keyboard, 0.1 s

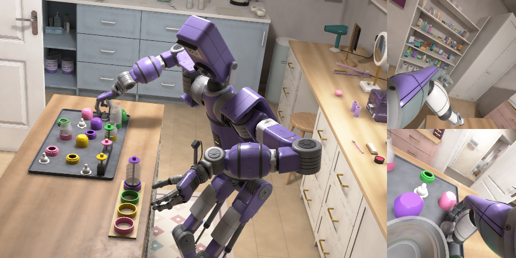R -324 1129 2262, 0 100 0, -95 0 32, 27, tips 15 25 125, 24 67 126, 6 66 126, -10 41 66. L -23 896 1283, -91 42 -7, -8 0 100, 80, tips 15 1 124, 24 -94 126, 6 -94 125, -10 -40 66. Base. Camera 1155, 5 46 89, 99 -10 0

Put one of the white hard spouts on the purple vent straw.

R> x18 thumb 0 1 0 index 0 -2 0 middle 0 -2 0
